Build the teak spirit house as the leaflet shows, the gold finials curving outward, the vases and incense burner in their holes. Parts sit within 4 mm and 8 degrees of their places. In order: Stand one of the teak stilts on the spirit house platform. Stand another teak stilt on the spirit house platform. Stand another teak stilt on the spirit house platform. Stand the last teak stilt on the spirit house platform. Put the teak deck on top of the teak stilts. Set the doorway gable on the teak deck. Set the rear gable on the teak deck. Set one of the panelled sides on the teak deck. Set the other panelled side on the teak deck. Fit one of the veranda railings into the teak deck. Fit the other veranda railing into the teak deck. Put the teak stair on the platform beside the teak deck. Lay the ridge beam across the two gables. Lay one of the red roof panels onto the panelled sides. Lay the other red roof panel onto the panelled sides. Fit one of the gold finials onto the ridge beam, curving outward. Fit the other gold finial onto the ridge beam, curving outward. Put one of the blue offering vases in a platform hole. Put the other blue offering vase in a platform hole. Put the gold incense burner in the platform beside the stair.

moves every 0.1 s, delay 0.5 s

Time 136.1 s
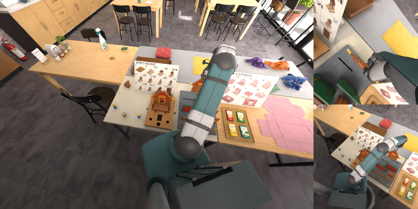C558 R591657407494581441509559580001t520561615i523576598m505578605e560563338 E483558

R448482494
R448482493500499500500
R449482493
R449482493500499500500
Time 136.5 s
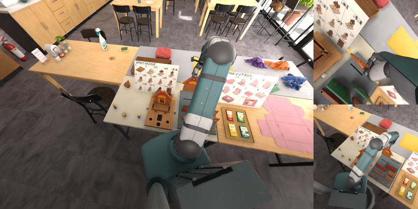C558 R568649403494581442510559580001t520561615i523576598m505578605e548552332 E483558

R448483494501498500500
R449485494
R454490494500499500500
R462496495500499500500
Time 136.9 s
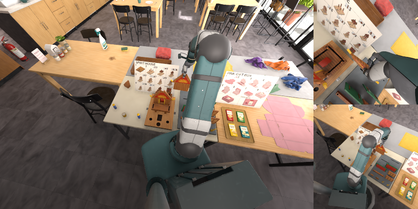C558 R546642400494581442508558581001t520561615i523576598m505578605e538545326 E483558

R474505497500499500500
R486510499
R495509500
R499505500
